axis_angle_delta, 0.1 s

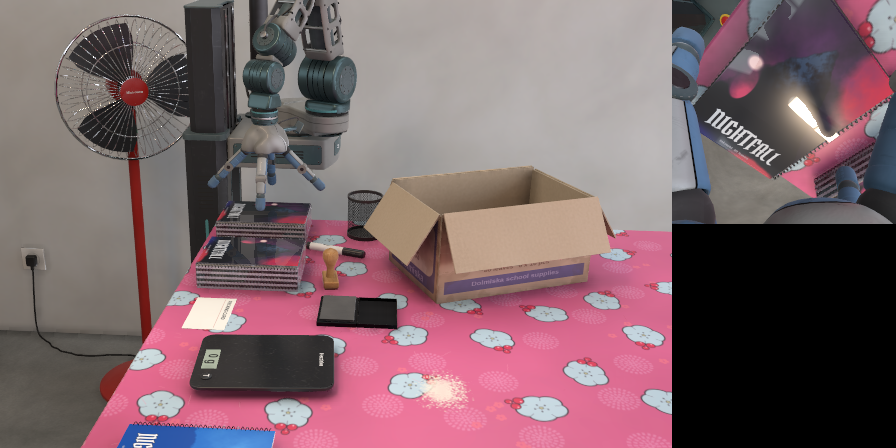R 33 -364 102, 0 0 -100, 0 -100 0, 160, tips 0 -93 158, 124 0 138, 0 93 158, -124 0 138. Camera 295 -2091 658, -6 94 -34, 100 6 1

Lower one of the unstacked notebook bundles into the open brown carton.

position: -0.1 -0.2 -0.4; rotation: -0.03 -0.01 -1.00 0.2; index: 0.0 0.0 0.0; ring: 0.1 0.0 0.0
